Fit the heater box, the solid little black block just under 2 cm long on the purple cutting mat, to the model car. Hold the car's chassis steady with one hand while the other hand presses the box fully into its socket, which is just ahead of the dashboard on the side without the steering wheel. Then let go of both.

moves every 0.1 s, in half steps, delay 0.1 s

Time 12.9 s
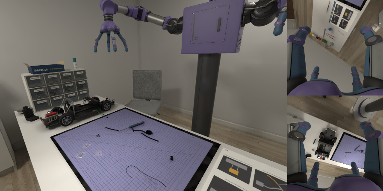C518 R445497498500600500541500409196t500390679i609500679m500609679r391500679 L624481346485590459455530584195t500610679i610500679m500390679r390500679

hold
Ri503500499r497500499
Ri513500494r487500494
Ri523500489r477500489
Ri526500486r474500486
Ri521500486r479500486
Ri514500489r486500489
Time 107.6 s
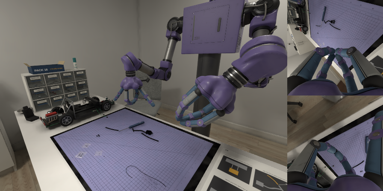C518 R481580448502600502457502410002t500490663i641500662m500511663r359500662 L534558352438574525575548545008t500514679i513500679m500486678r487500679

R459456513499466502500
R454462514497464500500
R451466517497464500500
R448468517497464500500
R451468517499464502500
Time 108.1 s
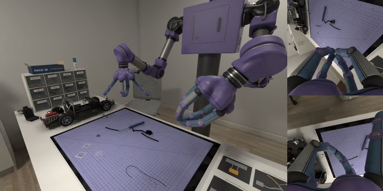C518 R469568452500600500488500401002t500490663i641500662m500511663r359500662 L534558352438574525575548545008t500514679i513500679m500486678r487500679

R451466517499466502500
R451468517497466500500
R450474519497466500500
R450480519499468502500
R447486519498470503500
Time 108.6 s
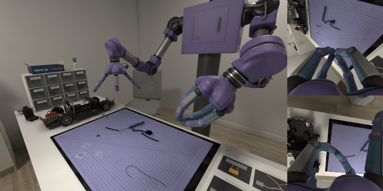C518 R456560457500600498521498402002t500490663i641500662m500511663r359500662 L534558352438574525575548545008t500514679i513500679m500486678r487500679

R446490521496472502500
R445496522497472500500 L500500500
R442498523499472502500
R441500522499472502500
R439500523496472502500
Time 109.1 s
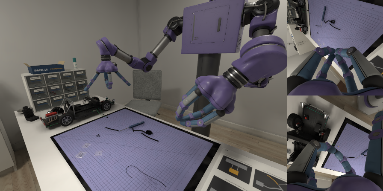C518 R441559462500600496547496412002t500490663i641500662m500511663r359500662 L534558352438574525575548545008t500514679i513500679m500486678r487500679

R439500523496470502500
R439502523498470503500
R446506521498474503500
R454514519498480503500
R465526515498486503500
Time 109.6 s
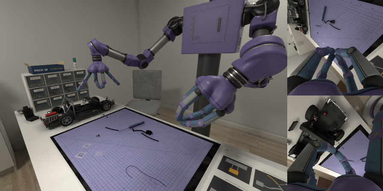C518 R425560468501600494568495427002t500490663i641500662m500511663r359500662 L534558352438574525575548545008t500514679i513500679m500486678r487500679

R476536510499490502500
R488546504
R494550501500498503500
R497550500
R497546500
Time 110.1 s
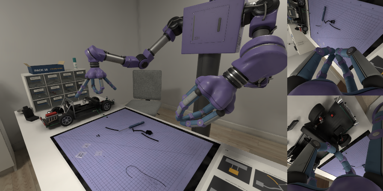C518 R420571470501600493573495432002t500490663i641500662m500511663r359500662 L534558352438574525575547545008t500514679i513500679m500486678r487500679

R498538499
R500532497
R500526497
R500520497
R498512499500500500500
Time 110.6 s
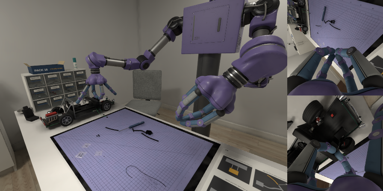C518 R420580469500600493573495432002t500490663i641500662m500511663r359500662 L534558352438574525575547545008t500514679i513500679m500486678r487500679

R500506500
R500502500
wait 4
R498502499
R498506499
R497510498500502500500
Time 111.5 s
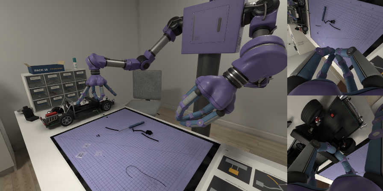C518 R419581469500600493573495432002t500490663i641500662m500511663r359500662 L534558352438574525575548545008t500514679i513500679m500486678r487500679

R494512498499504502500
R495514497499504502500
R497516498
R497514498500502500500
R500512500
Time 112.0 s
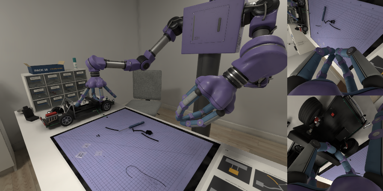C518 R418585468500600493571495430002t500490663i641500662m500511663r359500662 L534558352438574525575547545008t500514679i513500679m500486678r487500679

R501510498
R500508500
R500506500
hold
hold
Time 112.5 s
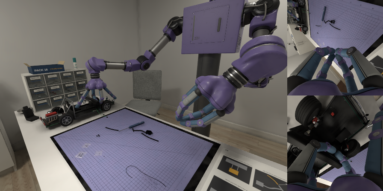C518 R418587468500600493571495429002t500490663i641500662m501511663r359500662 L534558352438574525575547545008t500514679i513500679m500486678r487500679

hold
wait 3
R500504500
R501506498
hold
hold
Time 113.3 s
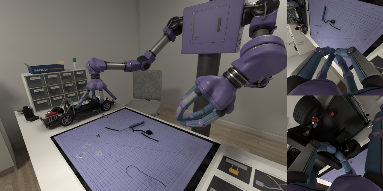C518 R418588468500600493571495430002t500490663i641500662m501511663r359500662 L534558352438574525575547545008t500514679i513500679m500486678r487500679

hold
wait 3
R500502500
hold
hold
hold
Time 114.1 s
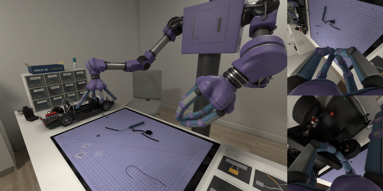C518 R419588468500600493571495430002t500490663i641500662m501511663r359500662 L534558352438574525575548545008t500514679i513500679m500486678r487500679

hold
hold
hold
R497502500
hold
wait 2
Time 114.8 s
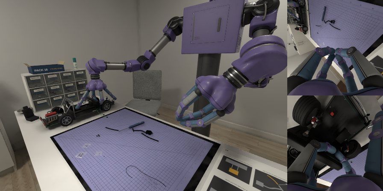C518 R418588468500600493571495430002t500491662i641500662m501512663r359500662 L534558352438574525575547545008t500514679i513500679m500486678r487500679

hold
hold
hold
hold
hold
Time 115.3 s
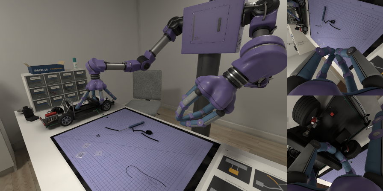C518 R418589468500600493571495429002t500491662i641500662m500512663r359500662 L534558352438574525575548545008t500514679i513500679m500486678r487500679

R502502501
hold
hold
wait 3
R499502502
R496502502
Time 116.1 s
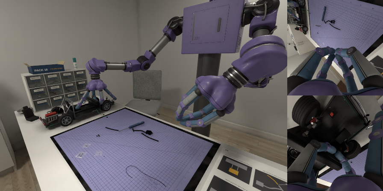C518 R418589468500600493571495429002t500491662i641500662m500512663r359500662 L534558352438574525575548545008t500514679i513500679m500486678r487500679

hold
hold
hold
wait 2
R502502501
hold
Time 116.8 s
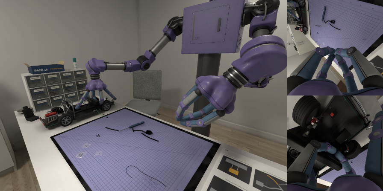C518 R418589468500600493571495429002t500491662i641500662m500512663r359500662 L534558352438574525575548545008t500514679i513500679m500486678r487500679

R503502500
hold
hold
hold
Rt500500501m501498499
Rt500501500m500500501
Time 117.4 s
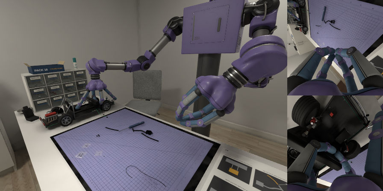C518 R418589468500600493571495429001t500491662i641500662m499511663r359500662 L534558352438574525575547545008t500514679i513500679m500486678r487500679

Rt500498500m500502500
R500502500t500497500m500503500
hold
hold
hold
